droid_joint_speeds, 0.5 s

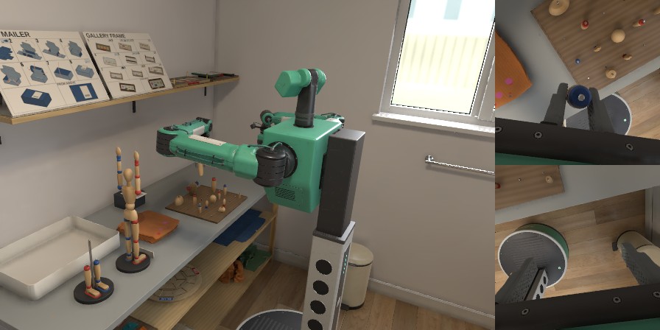R joints 21 86 -19 123 -92 94 -145, 420 -458 279, 0 0 -100, 0 -100 0, 110. L joints 93 7 -94 85 88 -80 40, 598 -98 284, 12 -9 -99, -62 -79 0, 26. Torso joints 702. Base. Camera -406 1335 927, 43 -83 -34, -88 -48 6

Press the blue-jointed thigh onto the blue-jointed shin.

[0.01, 0.00, 0.00, 0.00, 0.00, 0.01, 0.00, 0.00, 0.21, 0.30, 0.14, 0.34, 0.43, -0.47, 0.09, 0.99, -0.003, 0.000, 0.000, 0.000]
